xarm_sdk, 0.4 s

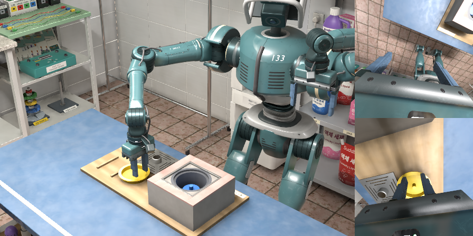R 556 -218 63, -1 0 -100, 99 -13 -1, 35. L 314 274 352, 0 0 -100, 0 -100 0, 110. Base. Camera 1670 795 1090, -70 -53 -48, -59 80 -2
right.set_servo_cartesian([555.5, -218.4, 63.0, -179.5, 0.2, 82.5])
right.set_gripper_position(270)
left.set_servo_cartesian([313.7, 274.2, 351.9, -180.0, 0.0, 0.0])
left.set_gripper_position(850)
base.move(0.0, 0.0, 0.0)

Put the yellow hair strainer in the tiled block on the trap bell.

right.set_servo_cartesian([546.2, -246.1, 55.5, -179.5, 0.2, 82.4])
left.set_servo_cartesian([313.6, 274.2, 351.5, -180.0, 0.0, 0.0])
